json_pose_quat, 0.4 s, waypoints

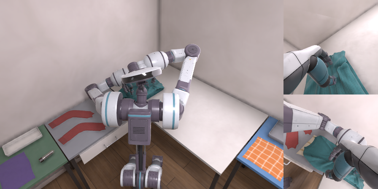R 391 136 262, -14 -16 -98, 66 72 -21, 40, tips 22 27 153, 30 88 155, 6 88 154. L 713 -14 94, 3 -2 -100, -74 68 -4, 48, tips 21 -24 153, 30 -92 155, 6 -92 155. Base. Camera -788 -133 1292, 74 10 -66, 9 -99 -5
{"right": {"position": [0.391, 0.136, 0.262], "rotation": [0.035, -0.358, -0.928, 0.099], "gripper": 0.040, "thumb": [0.022, 0.027, 0.153], "index": [0.030, 0.088, 0.155], "middle": [0.006, 0.088, 0.154]}, "left": {"position": [0.713, -0.014, 0.094], "rotation": [0.009, -0.402, 0.916, -0.018], "gripper": 0.048, "thumb": [0.021, -0.024, 0.153], "index": [0.030, -0.092, 0.155], "middle": [0.006, -0.092, 0.155]}, "base": [0.000, 0.000, 0.000]}

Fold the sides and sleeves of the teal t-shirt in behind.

{"right": {"position": [0.391, 0.135, 0.262], "gripper": 0.041, "index": [0.030, 0.089, 0.155]}, "left": {"position": [0.743, -0.081, 0.098], "rotation": [0.007, -0.282, 0.959, -0.018], "gripper": 0.050, "thumb": [0.021, -0.023, 0.153], "index": [0.030, -0.093, 0.155], "middle": [0.006, -0.093, 0.155]}}
